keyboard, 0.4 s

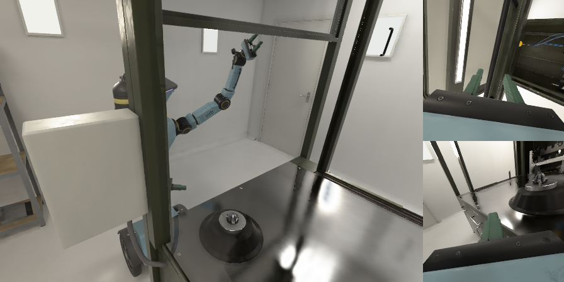R -123 744 974, 100 6 4, 4 -1 -100, 0. L 257 -42 1285, 36 -59 -73, 37 80 -47, 45. Camera 841, 2 42 91, 100 -4 0

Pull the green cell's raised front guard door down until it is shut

L> d18 r34 s36 l1 x17
